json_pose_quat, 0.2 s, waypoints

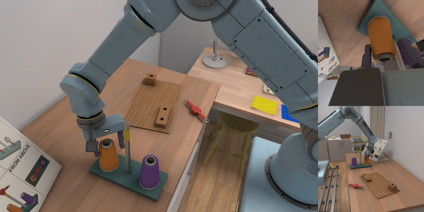R 562 165 82, -19 15 -97, -64 -77 0, 59. Camera 279 464 587, 28 -70 -65, -91 -41 6
{"arm": {"position": [0.562, 0.165, 0.082], "rotation": [0.040, -0.934, 0.335, 0.114], "gripper": 0.059}}

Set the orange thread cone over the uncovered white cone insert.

{"arm": {"position": [0.563, 0.165, 0.087]}}
